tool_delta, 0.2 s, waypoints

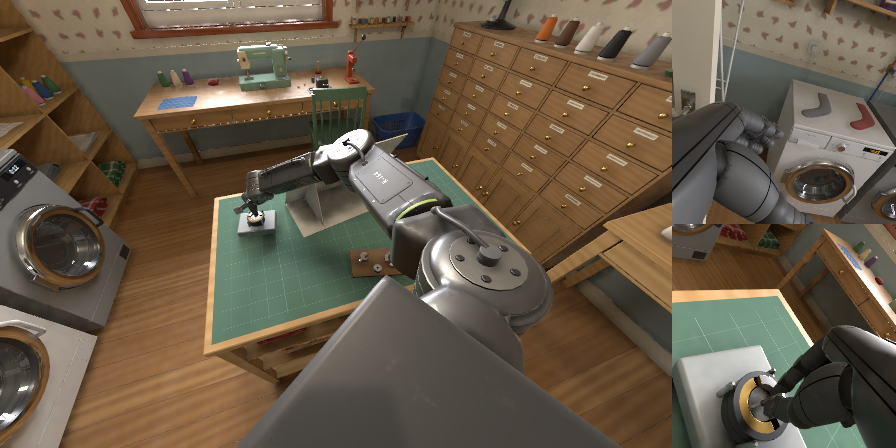R -281 568 533, -2 100 2, -68 -3 73, 0, tips 13 33 105, 14 47 106, 5 37 58, -8 35 51, -18 34 46. L -560 165 -191, -47 56 68, 80 -6 60, 81, tips 13 10 103, 18 -89 104, 3 -89 105, -11 -90 102, -24 -88 86. Base. Head -47 50. Camera 638, 0 76 65, 100 0 0

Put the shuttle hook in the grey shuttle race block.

R500499502499500500500t500505499i501495499m500500500r500500500l500500500 L500500500500500500500 B500500500
